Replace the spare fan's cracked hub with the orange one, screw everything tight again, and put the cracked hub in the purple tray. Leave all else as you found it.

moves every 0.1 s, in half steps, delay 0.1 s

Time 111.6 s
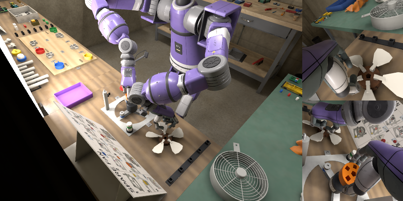C544 R485654418500600500501500400051t515513624i524578625m506579625r490542556e441569493 L526669380510598481402506480009t518471606i518436608m506457575r490460567e558590379

R500516500
R500516500
R500512500
R500512500
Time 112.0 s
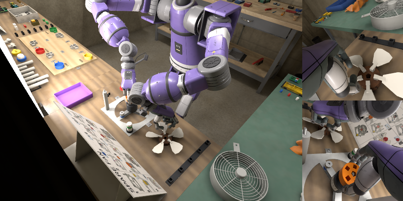C544 R485657418500600500501500400051t515513624i524578625m506579625r490542556e441573492 L526669380510598481402506480009t518471606i518436608m506457575r490460567e558590379

R500510500
R500510500
R500510500
R500512500
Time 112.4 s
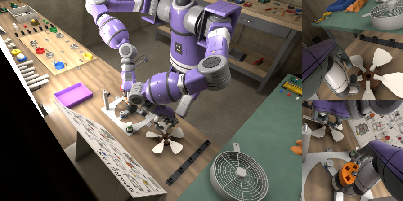C544 R485659417500600500501500400051t515513624i524578625m506579625r490542556e441574492 L526669380510598481402506480009t518471606i518436608m506457575r490460567e558590379

R500514500
Re502502496
R500504500
hold
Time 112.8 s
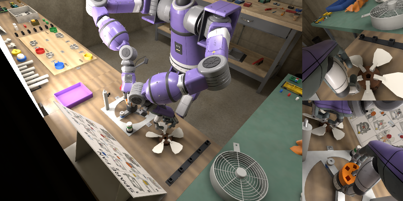C544 R485661417500600500501500400051t515513624i524578625m506579625r490542556e441576491 L526669380510598481402506480009t518471606i518436608m506457575r490460567e558590379

hold
Rt501517498i499491499m500491498r500501500 L498518498500502500500
Rt500506500i500497500m500497500 L498534496500504502500
Rt500499500i500501500m500501500r500499500 L498538496
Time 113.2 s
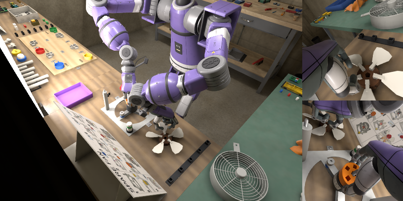C544 R485661417500600500501500400051t515512624i524578625m506579625r490542556e441576491 L525672380510598481402506481009t518471606i518436608m506457575r490460567e557591379

Rt500499500i500501500r500499500 L500532496
Rt500499500i500502500m500502500 L500518498
R500498500t500498500i500502500m500502500 L500506500
R500482500t500495500i500507500m500506500r500500502
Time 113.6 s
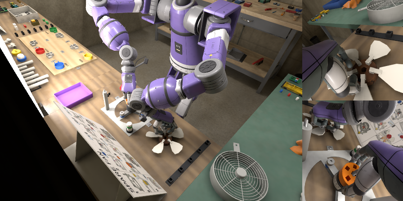C544 R485661417500600500501500400056t515510625i524580625m506581625r490542556e441576491 L525677379509598481402505482009t518471606i518436608m506457575r490460567e556595380

R500464500t500493500i500508500m500508500r500499505
R500448500t500495500m500506500r500500506
R500444500t500498500r500499506
R500462500r500499505e506464504
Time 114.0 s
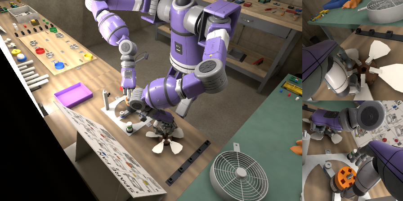C544 R485652418500600500501500400069t515504625i524588625m506589625r490541562e441569493 L525677379508598481402505482009t518471606i518436608m506457575r490460567e556595380

Rr500499504
hold
Lt500497500i500503500
Lt500495500i500505500
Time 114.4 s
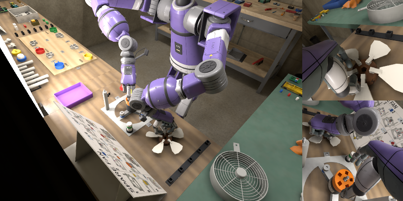C544 R485650418500600500501500400069t515504625i524589625m506589625r490540566e442566493 L525677379508598481402505482009t518471606i518436608m506457575r490460567e556595380

Li500505500
R500500500 Li501505500
Lt500498500i501505500
Li501505500
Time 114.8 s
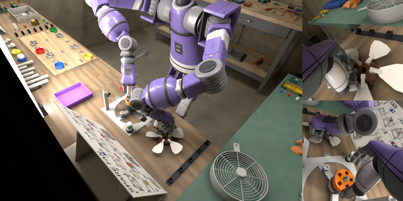C544 R485650418500600500501500400069t515504625i524589625m506589625r490540566e442566493 L525677379508598481402505482002t518466606i519442608m506457575r490460567e556595380

Lt500498500i500505500
Lt500501499i500501499r500500499
Lt500499498i500501498m500500497r500500497
hold
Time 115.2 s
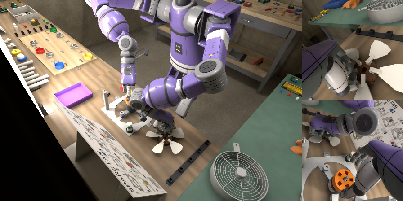C544 R485650418500600500501500400069t515504625i524589625m506589625r490540566e442566493 L525677379508598481402505482000t518466606i519445608m506457574r490460566e556595380

Lt500497499i500503499m500500497r500500497
Lm500500497r500500497
Lm500500497
R500496502 L500498500r500499498
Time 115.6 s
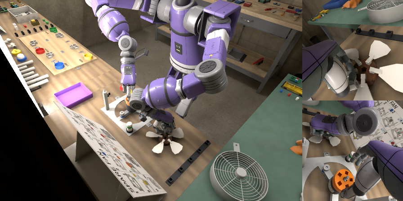C544 R485650418500600500501500400069t515504625i524589625m506589625r490540566e442566493 L525677379508598481402505482000t517465606i519445608m506456570r490460562e556595380

R496474504500496500500 L500492500506500500500m500500498
R493450512500492500500 L500484498510500502500
R478440533500486500500 L500474498508500502500
R465446556500482500500 L500468500
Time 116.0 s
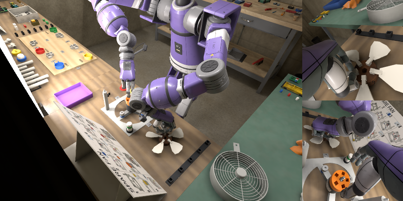C544 R483642421500600500507500400069t515504625i524589625m506589625r490540566e442559499 L525674379508599486402505482000t517465606i519445608m507456568r490459561e558593379

R450460577500480500500e483472605 L500450500e508468496
R442476589500482500500e474510627 L500430500500502500500
R439488595502482500500e473546640 L502406500496508504500e522434493
R439494595502482500500e483562641 L502396504493516510500e530422495
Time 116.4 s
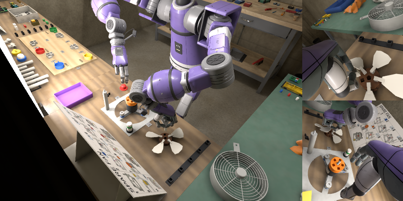C544 R473636435500600499518499402069t515504625i524589625m506589625r490540566e438557517 L525663379507599486401505483000t517465606i519445608m507456568r490459561e560588378

R439496597502482502500e501556636 L500388506491520512500e534416498
R441494595502484502500e514542623 L493392512489520515500t501497499i501503499r500500499e526420505
R439494595502482500500e526544619 L471412529489522515500m500500499e497430512
R439492595502482500500e533546606 L448440551491520512500e467452516
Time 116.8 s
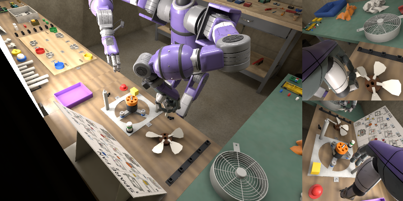C544 R460634458500600500532500405069t515504625i524589625m506589625r490540566e440570551 L523638382492597477400492500000t518465606i519445608m507456568r490459560e566568379

R437494595502482500500e539544596 L433468571491520512500e439472519
R437496595502482500500 L428490584491520512500e423484524
R444494585502484502500 L432500587493518512500
R452494574502486502500 L433502593493518514500
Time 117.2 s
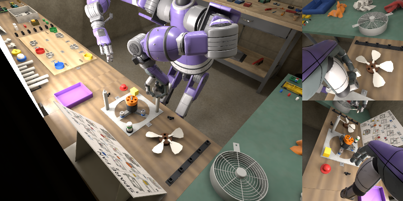C544 R449633475501600499542499409069t515504625i524589625m506589625r490540566e446577566 L510634396482595473402485513000t518465606i519446608m507456567r490459560e556564382

R470498546 L437506593491520514500
L438510591491520514500e414496548
L442526585491522514500
L450548573491522516500
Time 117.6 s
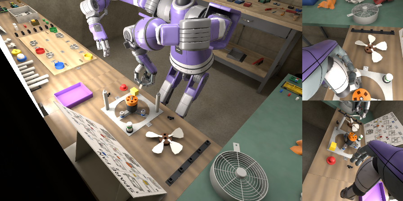C544 R444633483500600500546500411069t515504625i524589625m506589625r490540566e451582573 L496636415469590470407477528000t518465606i519446608m507456567r490459560e537563391

L468570550493520514500
L487580521495516510500e471558511
L498572504496508506500
L502558500
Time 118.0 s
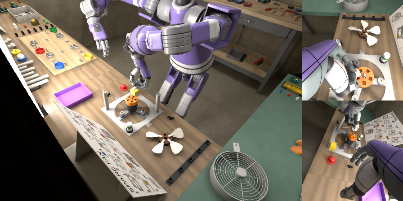C544 R444633483500600500546500411069t515504625i524589625m506589625r490540566e450582573 L490650424457585470414471541000t518465606i519446608m507456567r490459560e526571397

L502532500
L500512500
hold
hold
L500506498502500498500
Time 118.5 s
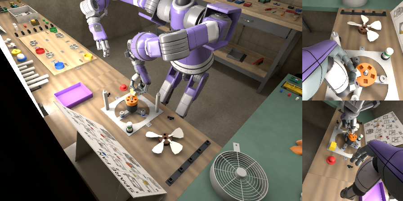C544 R444633483500600500546500411069t515504625i524589625m506589625r490540566e450582573 L490656424456585470414470541000t518465606i519446608m507456567r490459560e524577398

L500510496504500498500
L500512496
L500510498
L500506502
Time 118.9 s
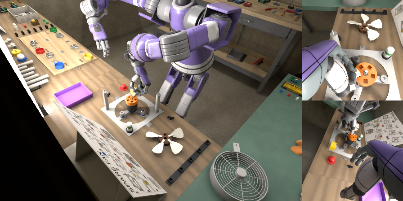C544 R444633483500600500546500411069t515504625i524589625m506589625r490540566e450582573 L490657423457586471414471541000t518465606i519446608m507456567r490459560e525578397

hold
L502500504
L504500504502500498500
L504500502506502494500
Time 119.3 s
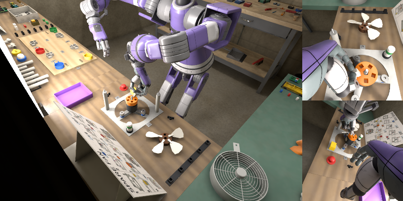C544 R444633483500600500546500411069t515504625i524589625m506589625r490540566e450582573 L490658424457586471414471541000t518465606i519446608m507456567r490459560e524578398

L502498498507502488500
L498498496509500478500
L496498496510500467500
L494498496512500463500
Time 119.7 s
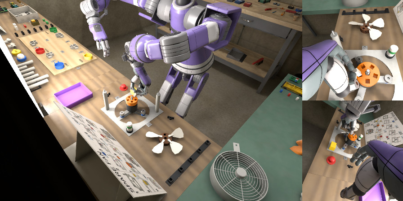C544 R444633483500600500546500411069t515504625i524589625m506589625r490540566e450582573 L491658424465591476411477540000t518465606i519446608m507456567r490459560e525578397

L492498496512500461500
L492500498512500463500i500504498m500499499r500499499
L492504498510500465500
L494504498507500478500
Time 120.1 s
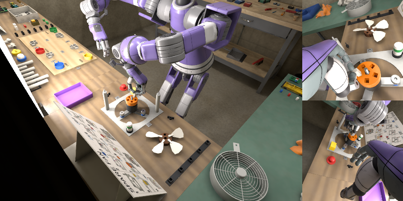C544 R444633483500600500546500411069t515504625i524589625m506589625r490540566e450582573 L490658423491598484408498539000t518465606i519446608m507456567r490459560e521581401

hold
hold
Lt500498499i500503498m500500501r500501501
hold
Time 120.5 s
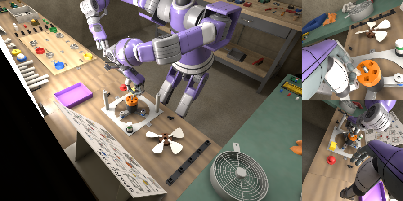C544 R444633483500600500546500411069t515504625i524589625m506589625r490540566e450582573 L490659423501599487408506539000t518465606i519446608m507456566r490458559e519583403

hold
L500500498
hold
L500502498
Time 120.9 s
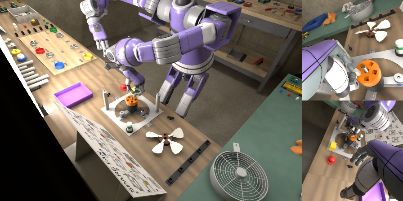C544 R444633483500600500546500411069t515504625i524589625m506589625r490540566e450582573 L490659423501599487408506539000t518465606i519446608m507456567r490459560e519583403

hold
hold
hold
L500504498500502500500
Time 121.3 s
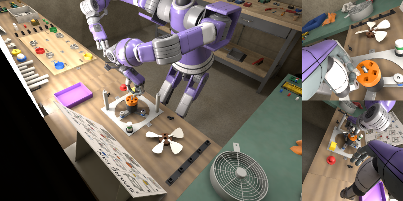C544 R444633483500600500546500411069t515504625i524589625m506589625r490540566e450582573 L490659423501599487408506539000t518465606i519446608m507456567r490459560e519583403

L500508496
L500510498
L500510500t500498500i500502499m500500501
L500508500t500499500i500501500
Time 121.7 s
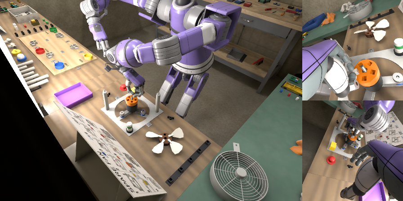C544 R444633483500600500546500411069t515504625i524589625m506589625r490540566e450582573 L490660423500599487409506540000t517465606i519446608m507456567r490459560e519584403

Lt500501500i500499500m500500499
Li500498500m500500499
Lt500502500i500498500
Lt500503500i499497500
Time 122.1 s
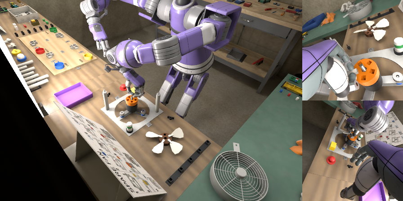C544 R444633483500600500546500411069t515504625i524589625m506589625r490540566e450582573 L490661423500599487408506540001t517466606i519444608m507456567r490459560e519585403

Lt500507502i499493500m500500502r500500501
Lt500508501i499492500m500501503r500501503
Lt500507501m500501504r500501505
Lt500505500m500500505
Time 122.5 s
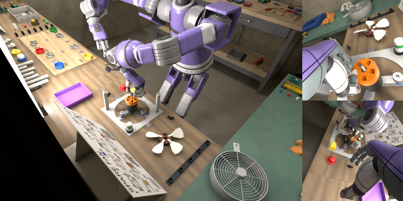C544 R444633483500600500546500411069t515504625i524589625m506589625r490540566e450582573 L490661423500599487408506540011t517473607i518437608m507456569r490459562e519585403

L500496500r500500503
L500474500t500501499m499500503e500478500
L500452498500496500500t500498500r500500501
L504442492500482500500t500495500
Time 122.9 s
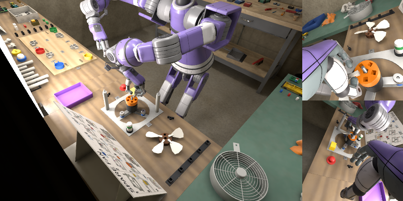C544 R444633483500600500546500411069t515504625i524589625m506589625r490540566e450582573 L490657423500599487408506540015t517476606i518435608m506456573r490460565e519583403

L509450484502470500500t500495500m500500501
L513464473502464500500
L516478467502462502500
L520486463502460502500e534492468
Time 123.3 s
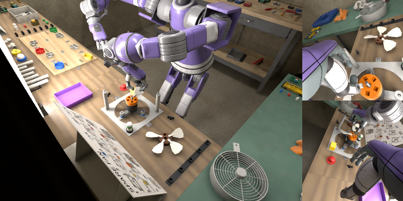C544 R444633483500600500546500411069t515504625i524589625m506589625r490540566e450581573 L492648419503599488402505519010t517471606i518435608m506457574r490460566e523578399

L524492461504462500500e535492470
L526496457504462500500e537488472
R500498500 L526498453502462502500e537482474
L528500451502462502500e543486472
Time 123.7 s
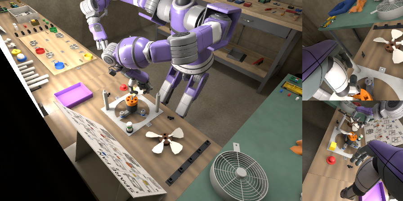C544 R444633483500600500546500411069t515504625i524589625m506589625r490540566e450582573 L497647410505600492400504492010t517471606i518435608m506457574r490460566e531576392

L530500450504462500500e543498472
L529498448504462500500
L531500446502462502500
L531502446502462502500
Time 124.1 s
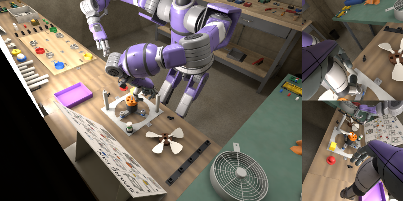C544 R444633483500600500546500411069t515504625i524589625m506589625r490540566e451581573 L504647398506600496408504461010t517471606i518435608m506457574r490460566e543575385

L529502448502462500500
L530500450502462500500
L530500450502462502500e543498484
L528502451502462502500
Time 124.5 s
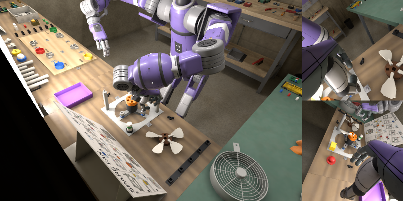C544 R444633483500600500546500411069t515504625i524589625m506589625r490540566e451581573 L509647389506600498420504440010t517471606i518435608m506457574r490460566e550577382

L526506453502464500500
L524514459502462500500
L520516463502462502500
L518522469502464502500
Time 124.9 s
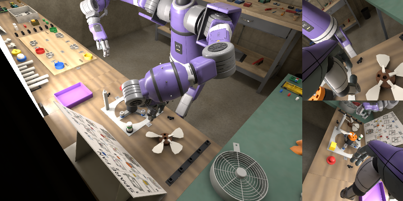C544 R444633483500600500546500411069t515504625i524589625m506589625r490540566e451581573 L514649380505600502439505421010t517471606i518435608m506457574r490460566e558578379

L517530473502462502500
L511536481502462502500
L509542486502462502500
L505548490502464502500
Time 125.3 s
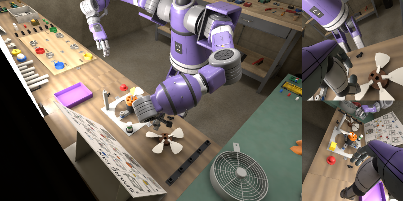C544 R444633483500600500546500411069t515504625i524589625m506589625r490540566e451581573 L517655375503600505463506407010t517471606i518435608m506457574r490460566e564583377

L504552496504466502500
L502556498502476500500
L500554500500486500500
L498536500
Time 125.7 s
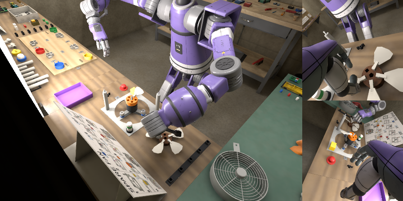C544 R444633483500600500546500411069t515504625i524589625m506589625r490540566e451581573 L518666374502600507484507402010t517471606i518435608m506457574r490460566e567590377

L500514500500498502500
hold
hold
hold
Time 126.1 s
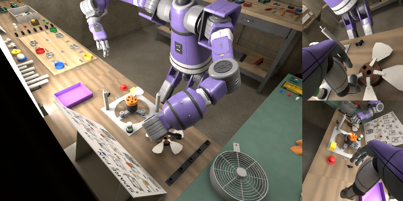C544 R444633483500600500546500411069t515504625i524589625m506589625r490540566e451581573 L518669374501600507485507401010t517471606i518435608m506457574r490460566e567593377

hold
L500516502500502498500e492502502
L500532502e486510505
L500536502
L500528500
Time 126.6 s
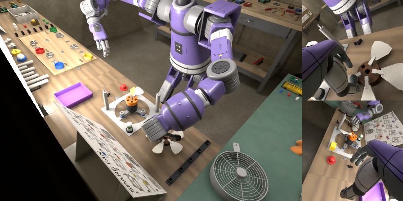C544 R444633483500600500546500411069t515504625i524589625m506589625r490540566e450582573 L518674374502600507484507401010t517471606i518435608m506457574r490460566e565595378

L500516500
L500506500
hold
Lt500499500i500503500
Lt500497500i500506500
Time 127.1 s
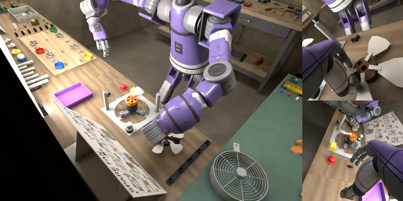C544 R444633483500600500546500411069t515504625i524589625m506589625r490540566e450582573 L518677374502600507484507401010t517471606i518435608m506457574r490460566e564596378

Lt500497500i501506500
Lt500497500i501506499
Lt500497500i501506499
Lt500497500i500506500
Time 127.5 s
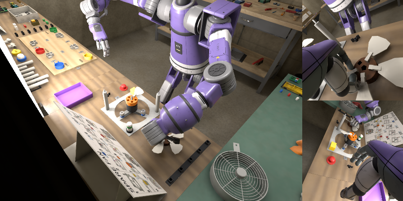C544 R444633483500600500546500411069t515504625i524589625m506589625r490540566e451582573 L518676374502600507484507401003t517468607i519442608m506457574r490460566e564596378

Lt500497500i500505500
Lt500499500i500501500
Lt500500499i500502498m500500499
Lt501499498i501503497m500500497r500500497
Lt501497498i501504498
